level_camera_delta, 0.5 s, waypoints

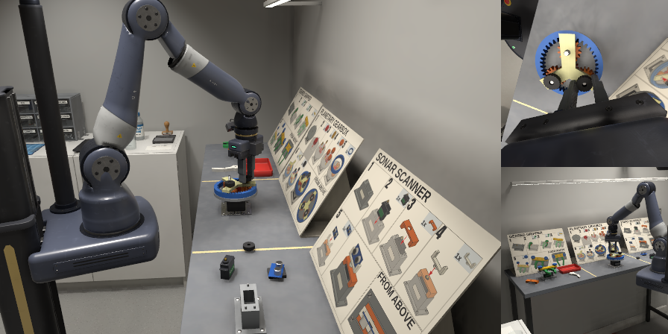R -17 425 1114, -1 100 0, 60 0 80, 29. Base. Camera 529, 0 33 94, 100 1 0

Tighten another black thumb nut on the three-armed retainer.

R500500500498624500493 B500500500
